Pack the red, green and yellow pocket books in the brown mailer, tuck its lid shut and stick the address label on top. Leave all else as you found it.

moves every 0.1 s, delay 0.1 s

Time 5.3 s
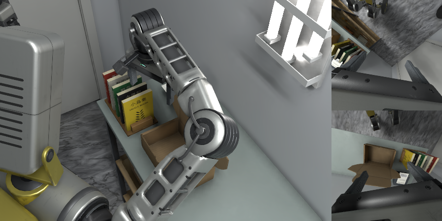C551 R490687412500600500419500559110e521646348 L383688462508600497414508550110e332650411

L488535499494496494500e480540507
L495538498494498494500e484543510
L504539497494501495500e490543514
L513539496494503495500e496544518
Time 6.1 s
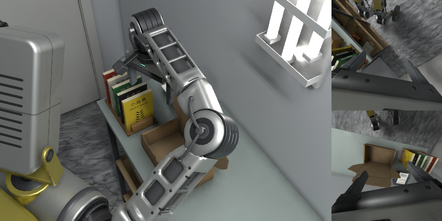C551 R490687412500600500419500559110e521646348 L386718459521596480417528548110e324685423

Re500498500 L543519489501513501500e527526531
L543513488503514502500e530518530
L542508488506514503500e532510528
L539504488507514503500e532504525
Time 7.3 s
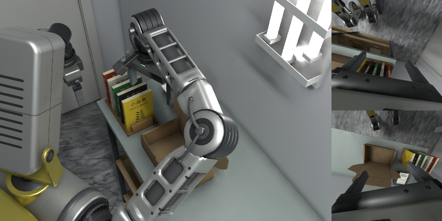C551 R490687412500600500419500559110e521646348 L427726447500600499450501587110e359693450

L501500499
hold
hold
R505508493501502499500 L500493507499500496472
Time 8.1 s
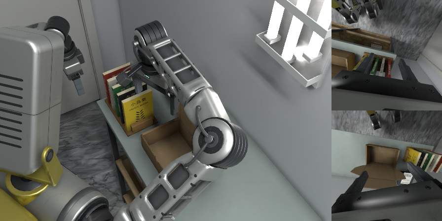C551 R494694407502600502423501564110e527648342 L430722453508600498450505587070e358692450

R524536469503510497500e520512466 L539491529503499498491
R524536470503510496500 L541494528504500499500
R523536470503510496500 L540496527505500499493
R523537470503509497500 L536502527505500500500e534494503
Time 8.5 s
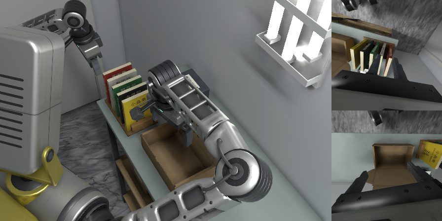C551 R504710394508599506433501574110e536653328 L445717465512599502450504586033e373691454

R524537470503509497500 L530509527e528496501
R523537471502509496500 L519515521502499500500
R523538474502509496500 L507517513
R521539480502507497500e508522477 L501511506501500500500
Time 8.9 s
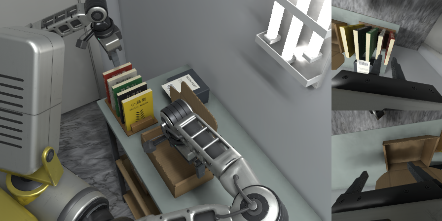C551 R516728380515598509445501583110e543665311 L458721476512599506449501586026e385690455

R520539486502505498500e506520483 L500504502
R515532494501503499500
R510524499
R505513501
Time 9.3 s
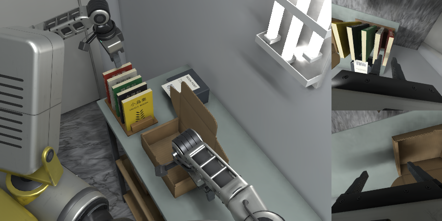C551 R523742375518598510451500587110e545672307 L458723477512599507450500586026e385691455

hold
hold
hold
hold
R500510501499501502500 L500509500499500503500
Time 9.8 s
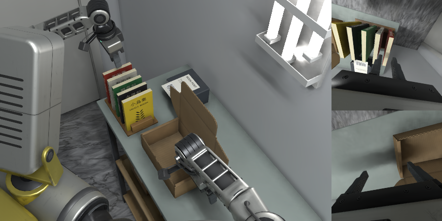C551 R524745375518598510451500587110e545673307 L458723477512599507450500586026e385691455

R500520501497501504500e505514505 L500518500497500506500
R500528501496501506500 L500524500496500507500
R500529500496500507500 L499523500496499506500
R500529500496500507500 L499518499497500505500
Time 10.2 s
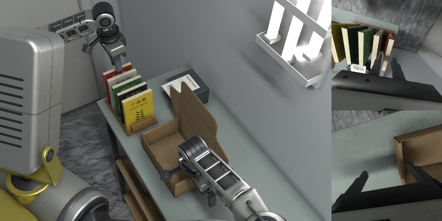C551 R524752376513599506452501588110e547677310 L458729477505600503450500586026e388692455

R500529500496500507500 L499512499498500503474
R501525498497500506500 L500506500
R502519497498500505500e502514499 L500500500
R502511498499500503500e502512495 L500490500
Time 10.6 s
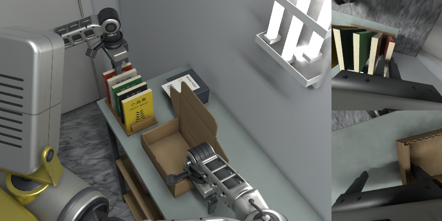C551 R524764375503600501452501587110e548682313 L457734477500600500449500586012e390694455

L500475500
L500458500e505474499
L500449500e506463497
L500445500e506456494
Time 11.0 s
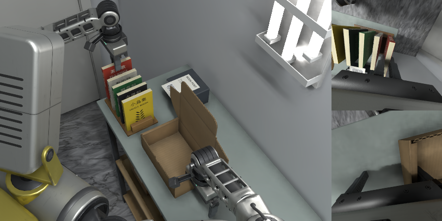C551 R524767375500600500452500587110e548685312 L457725477500600500449500586012e391689455

L501444499e508453490
L502445496500500500500e508453486
L506448489499500499500e511457484
L514461475496501498500e511469486
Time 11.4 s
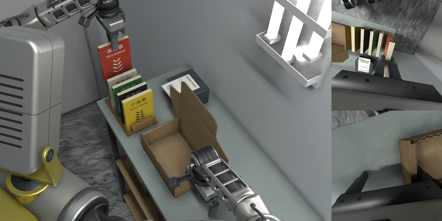C551 R524766375500600500452500587110e548685312 L458699476500600500449501586012e396666449

L522476461494501497500e511483490
L527491453493501496500e510494495
L528500451492501495500e511501499
L529507451492501496500e512504499
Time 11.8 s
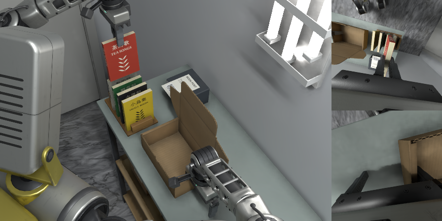C551 R524766375500600500452500587110e548685312 L466690462504600493450509586012e399661446

L530511453493501496500e514505499
L532514455494500496500e517506498
L532517457494500496500e519509498
L533521459494500497500e522510496
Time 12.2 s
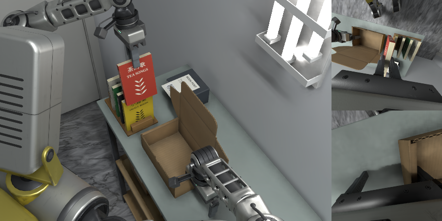C551 R524766375500600500452500587110e548685312 L479695442510598483452520585012e405663446

L533523460494500497500
L532524460495500497500
L532523461495500497500
L532522462495500497500
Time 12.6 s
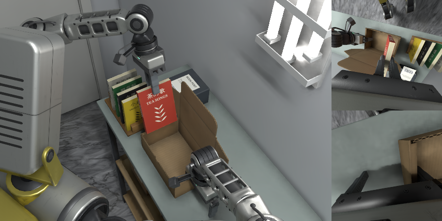C551 R524766375500600500452500587110e548685312 L493704425514596475453529583012e415668444

L531521464496500497500
L525517471497500498500
L517512479497500499500
L508506490498500499500
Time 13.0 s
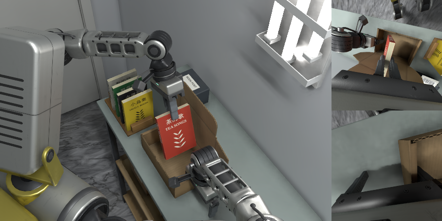C551 R525766375500600500452500587110e548685312 L506714409518593469454536581012e427674439

L502502497
hold
L500499500
L500501500
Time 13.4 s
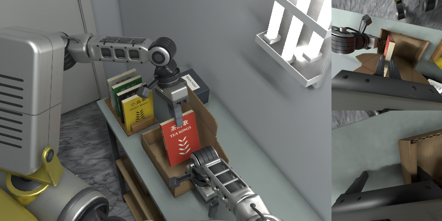C551 R524766375500600500452500587110e548685312 L508715407518593468454537581012e428675439

L501508499499500499500
L502518498
L502529497498500499500
L503536495497500499500e501518504
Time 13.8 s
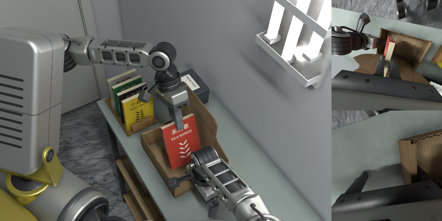C551 R524766375500600500452500587110e548685312 L508722406519592466455539580012e428679440

L504536494
L504531493498500499500
L503524493
L503517494499500499540
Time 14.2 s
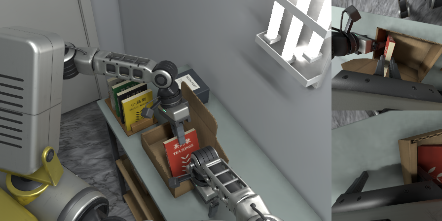C551 R525766375500600500452500587110e548685312 L510735404520591464455542579012e428685440

L502509496499500499540
L501503499500500499540
L500500500500500500540
L500500500500500500540
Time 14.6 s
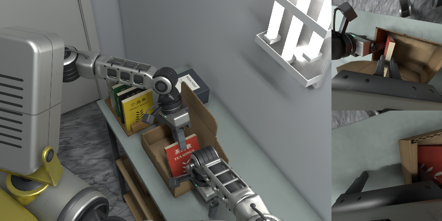C551 R525766375501600500452500588110e548685312 L510738403521591463456542579012e429688440

L500500500500500500540
L500500500500500500540
L500500500500500500517
hold
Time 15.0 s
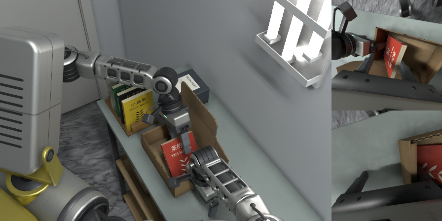C551 R524766375500600500451500587110e548685312 L510738403521591463456542579070e429688440

hold
L500501501500500500515
L498508503502500499500
L496516506504500497515
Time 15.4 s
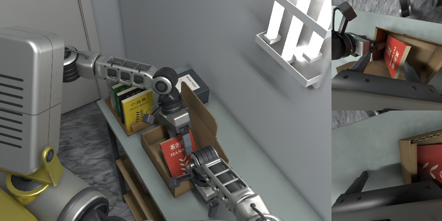C551 R524766375500600500452500587110e548685312 L510738403521591464456542579085e429688440

L495522508506500499500
L496525509507499503510e503501498
L497529507508499505500e506500495
L497530507508500504500
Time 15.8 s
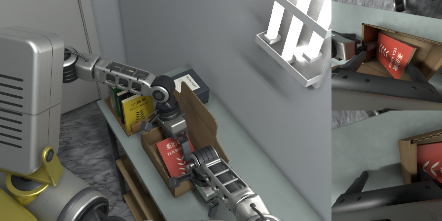C551 R524766375500600500452500587110e548685312 L508748406520594472455534582110e428689441

L496530506507500504500
L496528505506500504500
L498524504505500503500
L499518503504500502500
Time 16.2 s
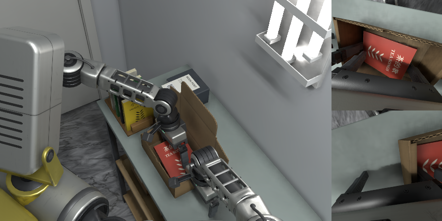C551 R524766375500600500452500587110e548686312 L507762409514597483453522586110e431693439

L498510503503500501500
L497503504
hold
hold
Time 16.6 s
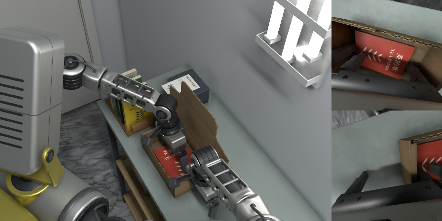C551 R524766375500600500452500587110e548686312 L506764411513598485453519586110e431694439

hold
L499488502
L497476504500500500497
L495462506e492476505
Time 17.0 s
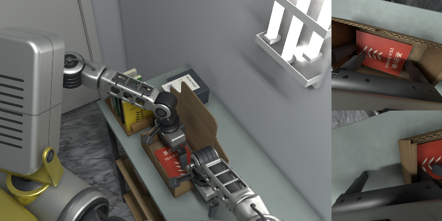C551 R524766375500600500452500587110e548686312 L506761411513598485453519586110e431693439

L494455507501500500485
L494450509502499501500
L493451510503499502480
L492451513505499502500
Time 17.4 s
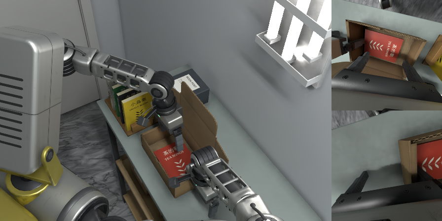C551 R524766375500600500452500587110e548685312 L503742415513598487452517586078e427682441

L489452516506499501484e489470499
L483459523505499501500e482473503
L477468531505499501491
L472479537505499501500
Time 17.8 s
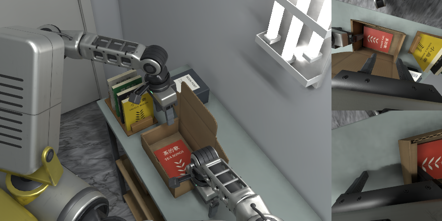C551 R524766375500600500452500587110e548685312 L496722425511599496450509586047e419669442

L469488539504499500492
L468493541503500500500
L467495541503500500493e464499512
L467495541504500500500e464498509
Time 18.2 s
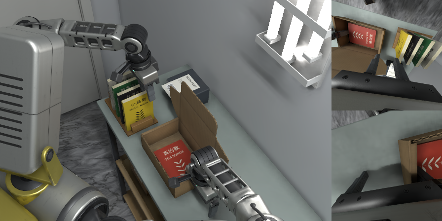C551 R524766375500600500452500587110e548685312 L482718442512599502450504586032e404668448

L468496540504499499494e466501508
L470503539503499500500e470505507
L474511536e475508506
L482516526501500501500
